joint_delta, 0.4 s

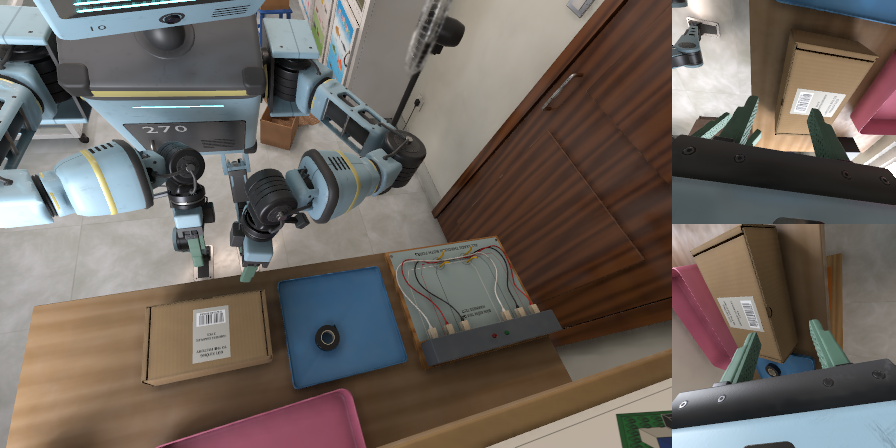R joints 123 12 -100 128 61 -93 28, 400 -7 161, 52 0 -85, -85 1 -52, 59. L joints 115 37 -80 114 91 -83 -19, 465 89 213, 10 -25 -96, 99 -8 12, 60. Torso joints 413. Base. Camera 750 85 860, -45 29 -84, 25 95 19

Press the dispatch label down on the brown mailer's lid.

done
